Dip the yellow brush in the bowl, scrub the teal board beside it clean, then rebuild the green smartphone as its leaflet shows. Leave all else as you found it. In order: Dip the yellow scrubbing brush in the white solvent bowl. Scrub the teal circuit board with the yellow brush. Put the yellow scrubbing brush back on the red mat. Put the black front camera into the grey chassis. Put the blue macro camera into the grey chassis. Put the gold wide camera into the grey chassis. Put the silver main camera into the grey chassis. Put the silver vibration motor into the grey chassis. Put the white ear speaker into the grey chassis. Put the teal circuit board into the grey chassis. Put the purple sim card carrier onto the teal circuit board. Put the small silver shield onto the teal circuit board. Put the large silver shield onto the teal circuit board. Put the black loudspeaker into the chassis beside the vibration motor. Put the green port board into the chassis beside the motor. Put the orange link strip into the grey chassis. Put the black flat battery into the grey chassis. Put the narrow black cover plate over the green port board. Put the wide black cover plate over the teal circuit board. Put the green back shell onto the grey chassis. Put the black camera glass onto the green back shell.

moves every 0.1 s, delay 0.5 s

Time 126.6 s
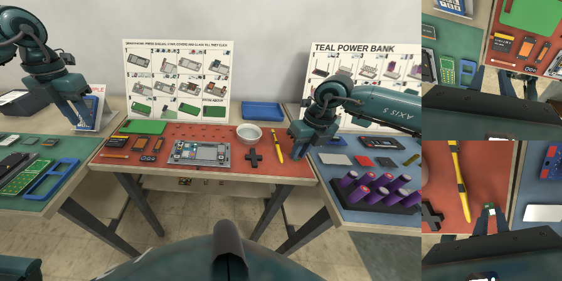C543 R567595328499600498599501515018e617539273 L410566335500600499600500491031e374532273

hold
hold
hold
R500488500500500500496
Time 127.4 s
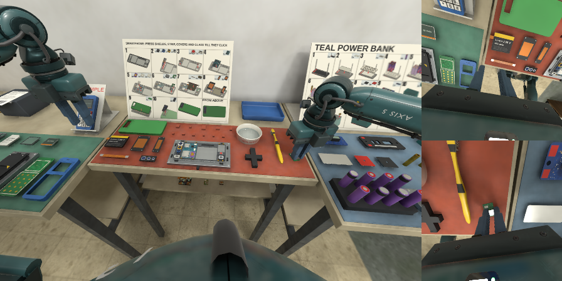C543 R567596328499600498599501515011e617539273 L410566335500600499600500491031e374532273

R451497505500506500500
R448500505500506500500
R448500505500506500500e466494527
R448500505500506500500e463495526
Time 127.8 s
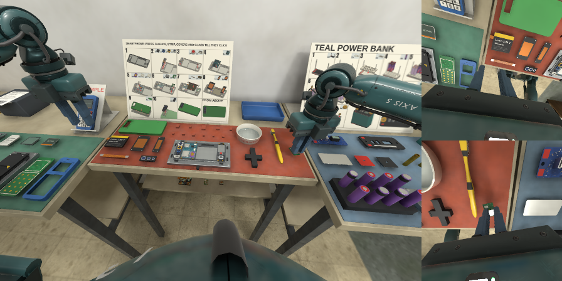C542 R563587334499600499599501514011e617535282 L412566337500600499600500493031e377532275

R448499505501506500500
R448500505501506501500
R449500505500506501500
R457501504500505500500
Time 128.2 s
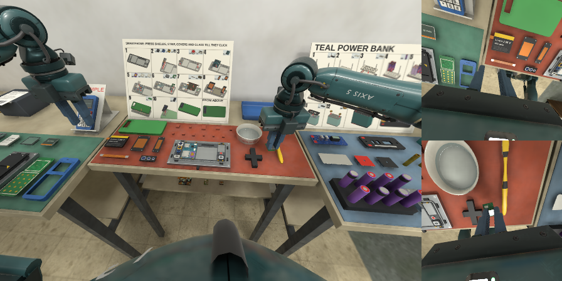C542 R542586336500600498600500506012e604534294 L412566337500600499600500493031e377532275

R466502503501504500500
R479507502
R489512501
R496509501
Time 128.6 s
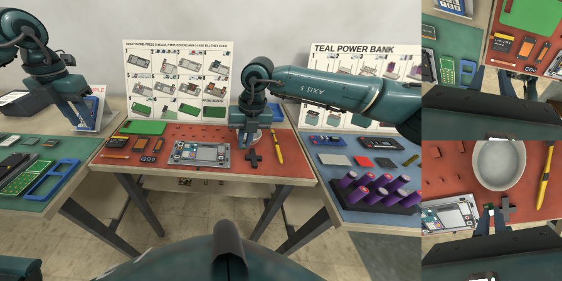C542 R521587337500600498600500497012e588534303 L412567337500600499600500493031e377532275

hold
R500500500
hold
hold
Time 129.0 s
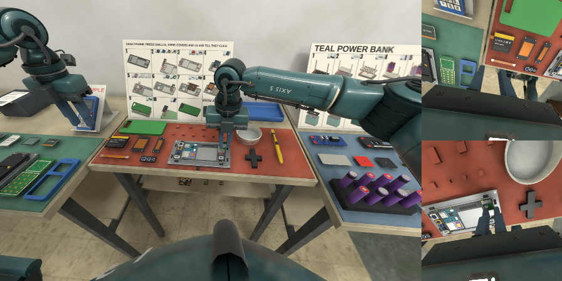C543 R508590334500600499600500492012e576535301 L410567335500600499600500491031e374532273

hold
hold
hold
R500502501
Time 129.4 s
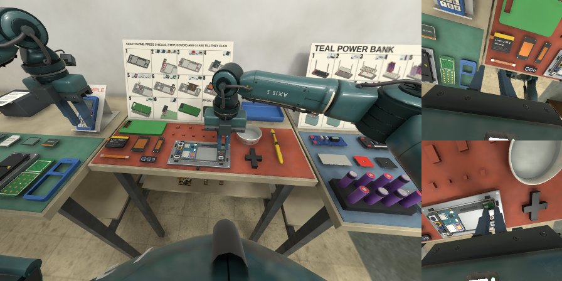C543 R508591334499600499600500492012e576536301 L410567335500600499600500491031e374532273

R500505501
R500505500
R500504500
R500502500
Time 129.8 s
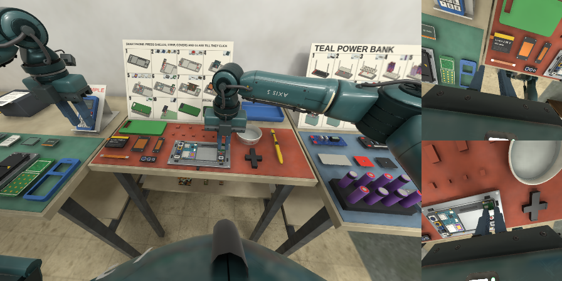C543 R508591334500600499600500492012e576536301 L410567335500600499600500491031e374532273

hold
hold
R500500499
R500501499
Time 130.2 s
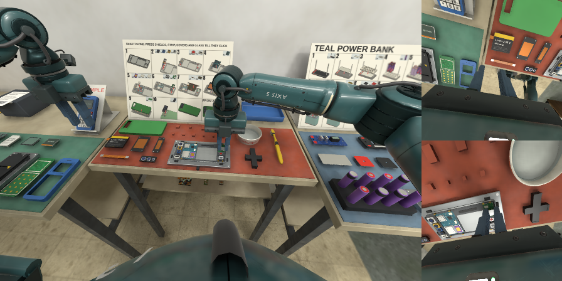C543 R508592334500600499600500492012e576537301 L410567335500600499600500491031e374532273

hold
hold
hold
hold
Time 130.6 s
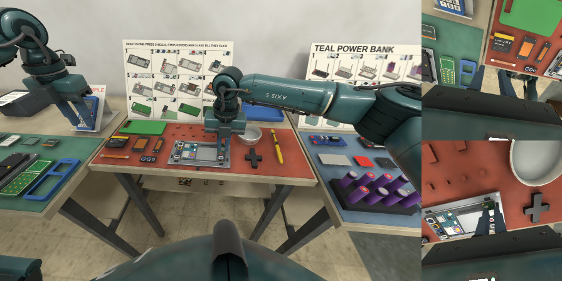C543 R508593334500600499600500492012e576537301 L410567335500600499600500491031e374532273

hold
hold
R500501500499500500514
R500501500499500500504
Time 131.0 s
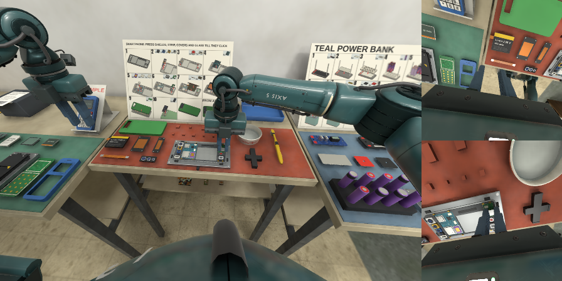C543 R508593334499600499600500492012e576537301 L410567335500600499600500491031e374532273

hold
hold
hold
hold
